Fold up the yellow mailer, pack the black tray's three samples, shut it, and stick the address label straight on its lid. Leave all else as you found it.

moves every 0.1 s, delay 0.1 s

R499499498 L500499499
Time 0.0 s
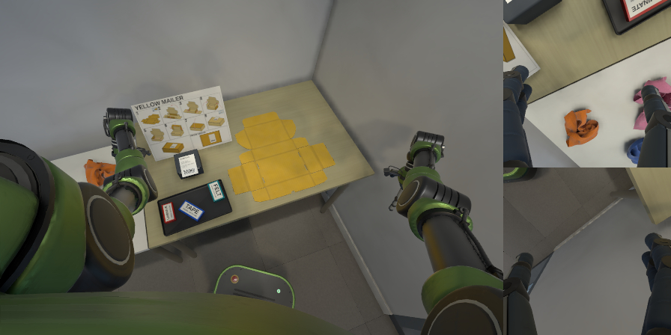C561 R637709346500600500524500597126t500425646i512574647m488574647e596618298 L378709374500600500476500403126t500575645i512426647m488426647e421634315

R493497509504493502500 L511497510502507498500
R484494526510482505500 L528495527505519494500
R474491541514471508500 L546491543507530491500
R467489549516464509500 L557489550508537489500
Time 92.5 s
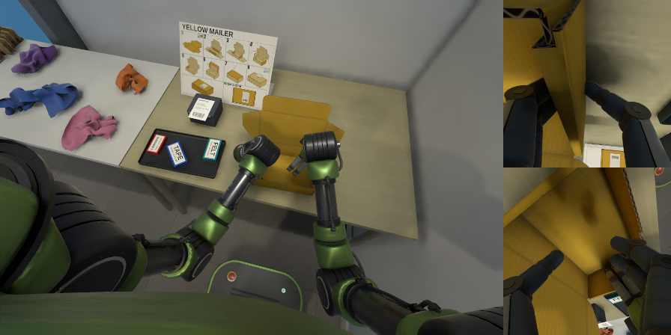C561 R540672356479597511438496421055t500463646i512535647m488535647e553652254 L497693368513595528404504529004t500503644i512481645m488483645e459652275

Lt500482490i500511497m500516494
hold
Lt500485491i500509497m500514495
Lt500489494i500507498m500510496
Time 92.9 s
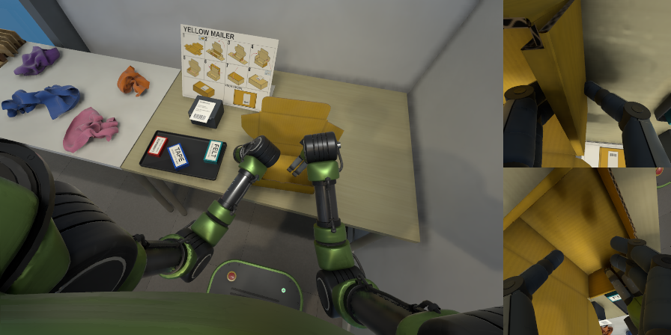C560 R539671357478597512438496421055t500463646i512535647m488535647e551652259 L497693369512595529404504529004t500503644i512481645m488483645e456653279

hold
hold
Lt500487493m500512496
Lt500488494m500511496
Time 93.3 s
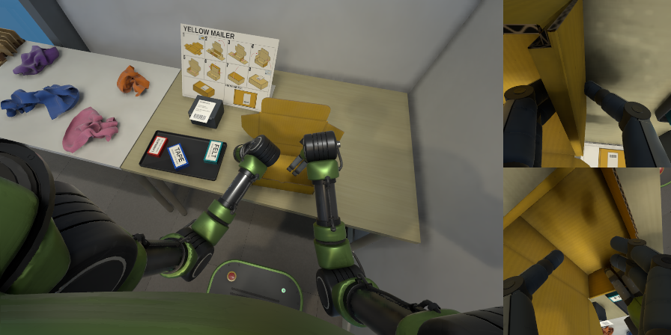C561 R539672357478597512438496421055t500463646i512535647m488535647e551652258 L497693369512595529404504529004t500503644i512481645m488483645e457652278

hold
hold
hold
Lt500494497i500503499m500505498
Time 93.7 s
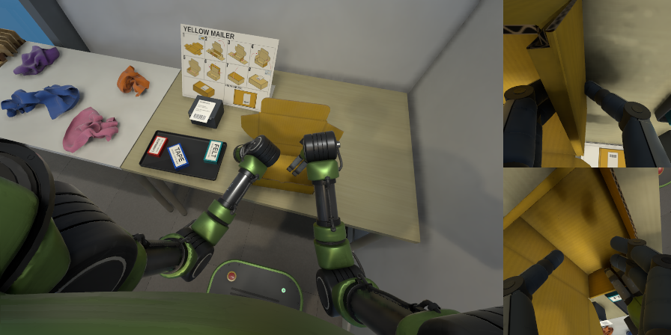C561 R539672357478597512438496421055t500463646i512535647m488535647e551652258 L497693369512595529404504529004t500503644i512481645m488483645e457652279

Lt500500499i500501500m500501500
Lt500502500i500499500m500499500
Lt500503500i500497500m500497500
Lt500503500i500496500m500496500
Lt500513500i500491500m500491500
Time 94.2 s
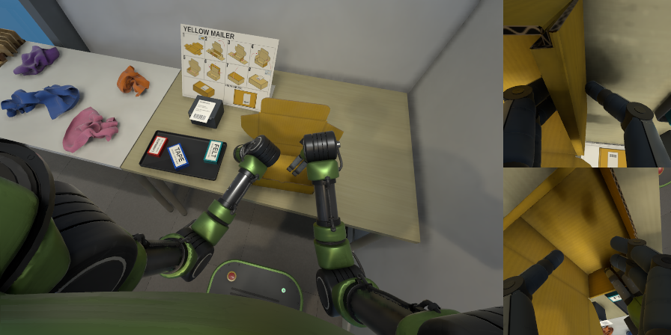C561 R539672357478597512438496421055t500463646i512535647m488535647e551652258 L497693369512595529404504529010t500507644i512478646m488481645e457652279

Lt500522501i500484501m500484501
Lt500521501i500488501m500488501
Lt500514501i500494501m500494501
Li500501500m500501500
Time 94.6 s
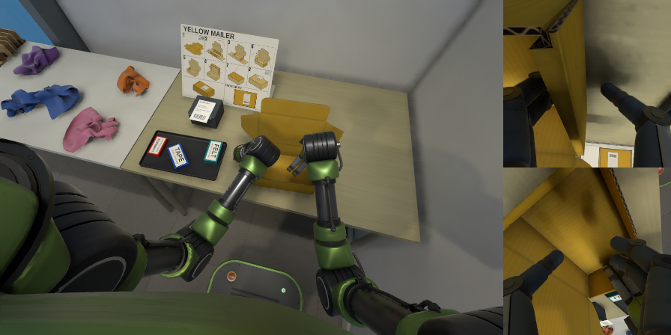C561 R539672357478597512438496421055t500463646i512535647m488535647e551652258 L497693369512595529404504529045t500529645i512465647m488467646e457652278

Lt500503500i500505500
hold
L500491499502502500500i500503500
L502477498505504499500
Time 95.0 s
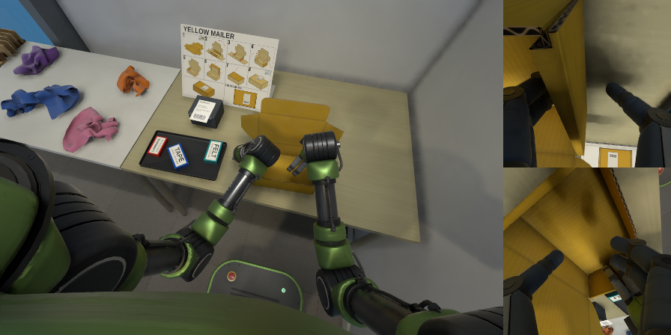C561 R539672357478597512438496421055t500463646i512535647m488535647e551652258 L497693369512595529404504529045t500531645i512469647m488469646e457652278

L503463498507507499500
L504454497509509499500
L506454496508511499500
L509460493505514498500
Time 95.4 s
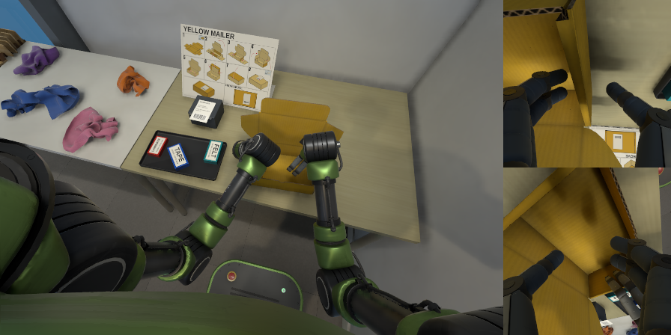C561 R539672357478597512438496421055t500463646i512535647m488535647e551652258 L498681369516592535407502537045t500532645i512469647m488469646e456653276

L514470491501518496500
L518482488495522495500
L518494488493521495500
L515504490494516496500
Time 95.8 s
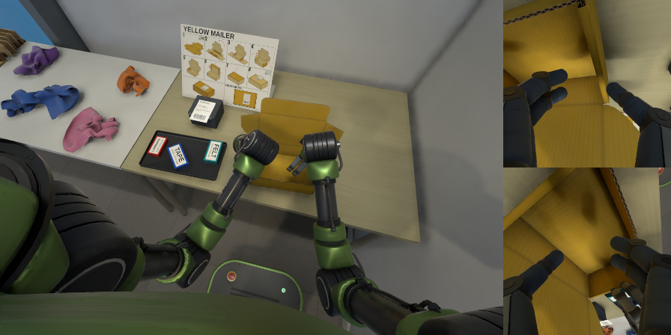C561 R539672357478597512438496421055t500463646i512535647m488535647e551652258 L503674366527592529417507555045t500532645i512469647m488469646e455653275

L509511493496510498500
L505516496
L502515498
hold
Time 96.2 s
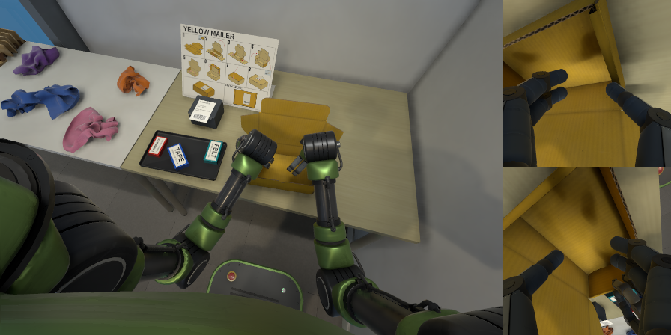C561 R539671357478597512438496421055t500463646i512535647m488535647e551652258 L506676365530592524422509562045t500531645i512469647m488469646e455653275

Lt500501501
L500511498498500499500
hold
Lt500502502
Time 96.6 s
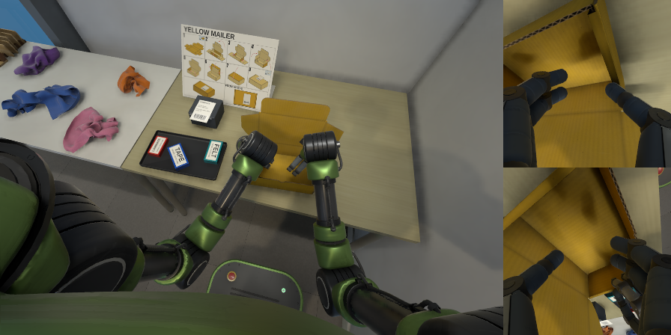C561 R539672357478597512438496421055t500463646i512535647m488535647e551652259 L506677365530592525422508562044t500530644i512469647m488469646e455653275

hold
R506497497501500501500 L497503498498499499500t500513502i500491500m500491500
R516494493502499503500 L490490499497496499500t500525501i500483500m500483500
R530492488504498505500 L473484502497490500500t500529500i500483500m500483500
R542492482506498507500 L451486507497483501500t500527499m500489500
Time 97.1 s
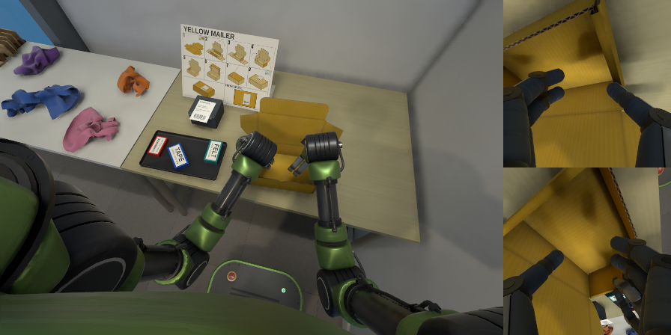C561 R541671357478597513439496421055t500463646i512535647m488535647e552652258 L505676364530592525421509561057t500536645i512462647m488462647e454653275

R551493478507498508500 L432491509498477502500t500505499
R556494476508497508500 L421498509498473503500t500494500
R558494475509497509500 L416501510498471504500
R558495475509497509500 L415503511498470504500t500494500
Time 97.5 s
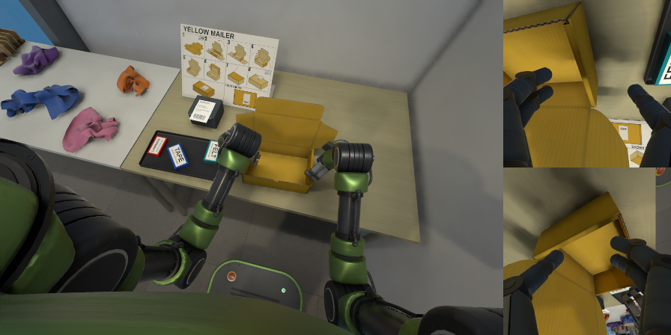C561 R555669351469593518441496419055t500463646i512535647m488535647e555653249 L487673367523593528411509544087t500556645i512452647m488452647e452653274

R559495476509497509500 L414503512498470505500t500497500
R559495476508497509500 L414504511498470505500
R557495476508498509500 L415504511498470505500
R554495477508498508500 L416505510498470505500
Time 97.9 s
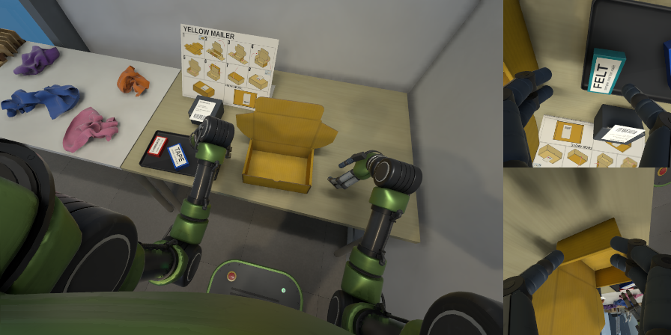C561 R575667343458587526445498417055t500463646i512535647m488535647e556654242 L458674371509595531401506510082t500550645i512451647m488452647e450653276

R544496481506498506500 L420507507498471504500
R528497488504499504500 L425510504498473504500
L441510501499479504500
L462507500499487503500
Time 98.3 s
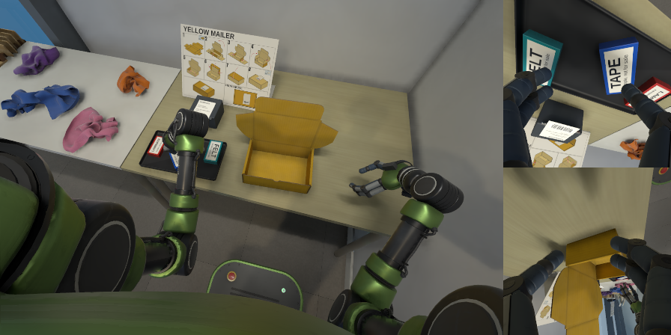C561 R587666338452582530446500416055t500463646i512535647m488535647e557654242 L436676374498596529402503483081t500550645i512451647m488452647e448653280

hold
hold
L498500499
hold
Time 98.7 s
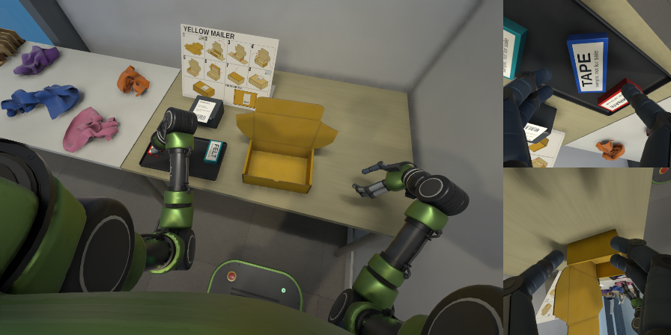C561 R588666337452582531446500416055t500463646i512535647m488535647e558654242 L426678374492596528404500472081t500550645i512451647m488452647e447652281

hold
hold
L497510505500493500500
L494520511500488500500
L493528514500485500500
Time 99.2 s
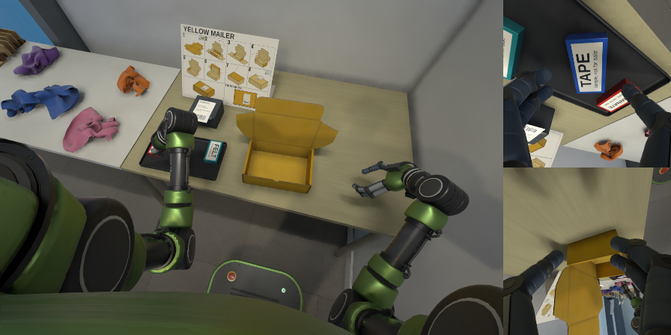C561 R588666337452582531446500416055t500463646i512535647m488535647e557654242 L425680375490596527406500467081t500550645i512451647m488452647e447652283

L493529513500487500500
L495526508500491500500
L497522503
L499520500
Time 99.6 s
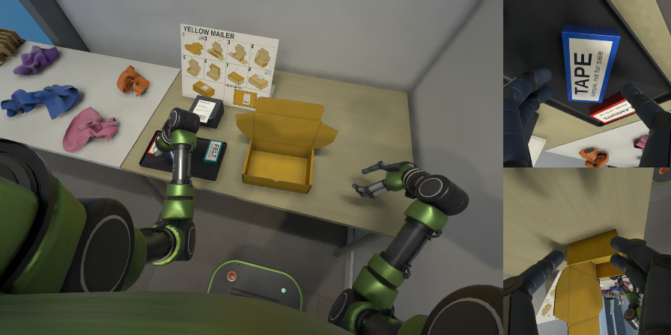C561 R588666337452582531446500416055t500463646i512535647m488535647e557654242 L424688378487596526410500457081t500550645i512451647m488452647e447651286

L500518500
L500513499
hold
hold
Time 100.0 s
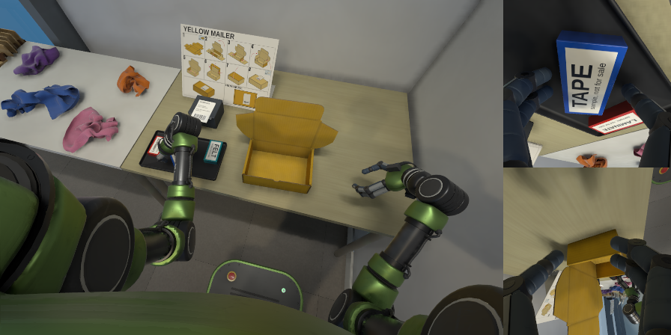C561 R588666337452582531446500416055t500463646i512535647m488535647e557654242 L424694378487596526410500456081t500550645i512451647m488452647e447651286

L500500499
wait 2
Lt500491500i500508500m500508500
Lt500487500i500512500m500512500
Lt500488500i500512500m500512500
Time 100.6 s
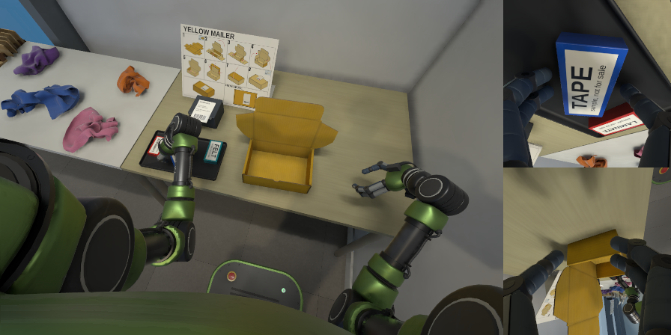C561 R588666337452582531446500416055t500463646i512535647m488535647e557654242 L424694378487596526410500456075t500546645i512454647m488455647e447651286

Lt500488500i500512500m500512500
Lt500488500i500512500m500512500
Lt500490500i500512500m500511500
Lt500497499i500501499m500503499
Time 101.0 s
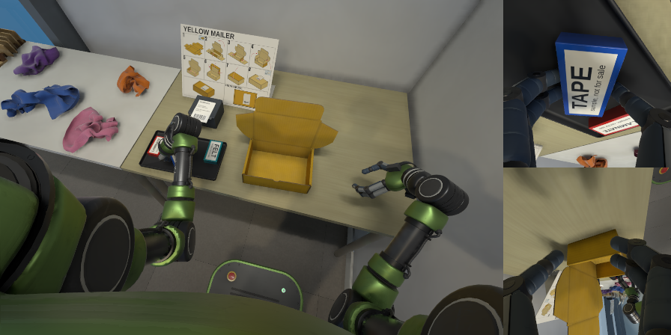C561 R588666337452582531446500416055t500463646i512535647m488535647e557654242 L424694378487596526410500456052t500535646i512465647m488466647e447651286

Lt500491498i500505499m500507498
Lt500484496i500510498m500512497
Lt500483496i500511498m500514497
Lt500483496i500513498m500515497
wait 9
L500494500
L500482500
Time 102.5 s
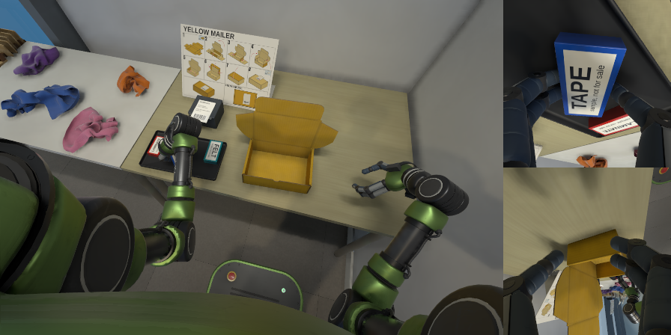C561 R588666337452582531446500416055t500463646i512535647m488535647e557654242 L424694378487596526410500456050t500533645i512465646m488466647e447652286

L500470500
L500462499
L500466499
L500477499
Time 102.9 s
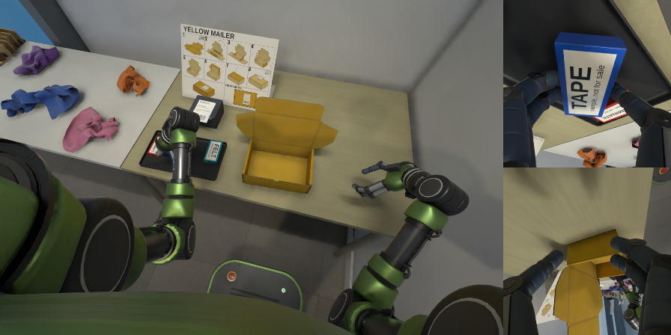C561 R588666337452582531446500416055t500463646i512535647m488535647e557654242 L424684378487596526410500456050t500533645i512465646m488466647e447651288

hold
hold
hold
hold
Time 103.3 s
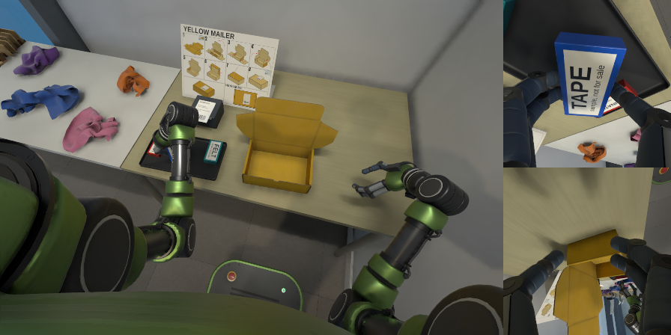C561 R588666337452582531446500416055t500463646i512535647m488535647e557654242 L424682378487596526410500456050t500533645i512465646m488466647e447651288

hold
hold
L499499499
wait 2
L519495496501506500500
L539492492501512500500
L560489488500519500500
L572487485500523500500
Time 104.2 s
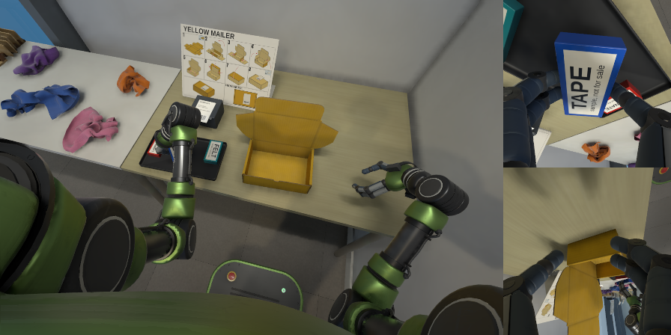C561 R588666337452582531446500416055t500463646i512535647m488535647e558654242 L430680377489596527407500462050t500533645i512465646m488466647e449652285

L579486483500525500500
L582486483500526500500
L582486483500526499500
L583486484500526499500
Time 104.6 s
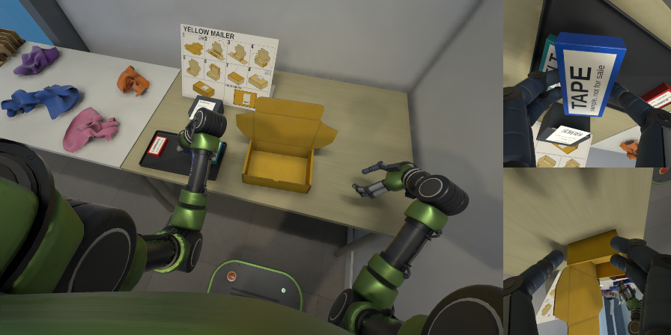C561 R588666337452582531446500416055t500463646i512535647m488535647e557654242 L454676373496596529401499487050t500533645i512465646m488466647e452653280

L583485484500526499500
L583485484500527499500
L583485483500527499500
L583485483500527499500
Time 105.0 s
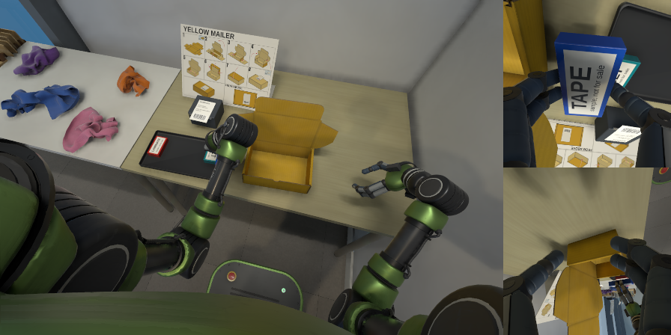C561 R588666337452582531446500416055t500463646i512535647m488535647e557654242 L477673369503596529401499512050t500533645i512465646m488466647e455652280

L583485483500527499500
L583485484500527499500
L583486485500526499500
L580489486500525499500
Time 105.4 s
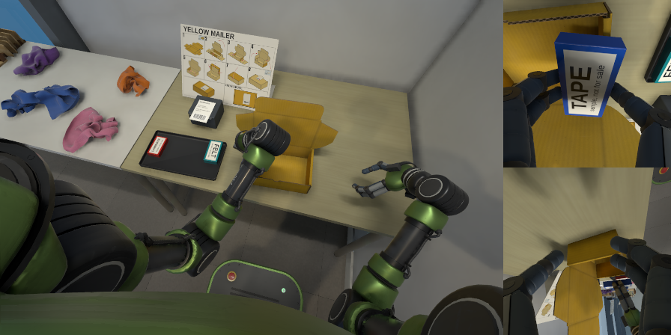C561 R588666337452582531446500416055t500463646i512535647m488535647e557654242 L503668364511596527408499540050t500533645i512465646m488466647e462651282

L571497489500523499500
L559505495500519499500
L546515504
L534524511500507499500
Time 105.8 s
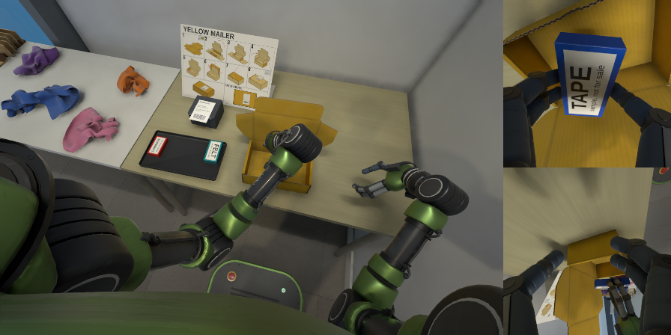C561 R588666337452582531446500416055t500463646i512535647m488535647e557654242 L526667360517596523421499561050t500533645i512465646m488466647e470649285

L521533511
L511540507
L503544503
L500544500
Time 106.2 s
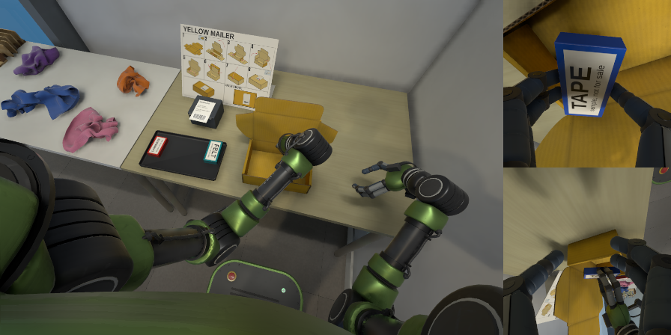C561 R588666337452582531446500416055t500463646i512535647m488535647e557654242 L535676363519596522425500566050t500533645i512465646m488466647e474647286

L499538499500500500500
L499531499
L499525499
L498520499
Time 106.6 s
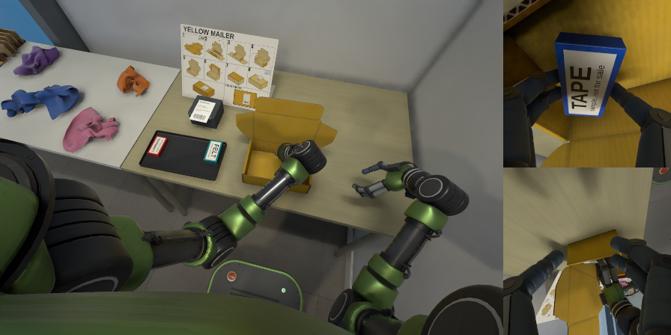C561 R588666337452582531446500416055t500463646i512535647m488535647e557654242 L535688363519596522425500566050t500533645i512465646m488466647e472648285

L498513499
hold
hold
hold
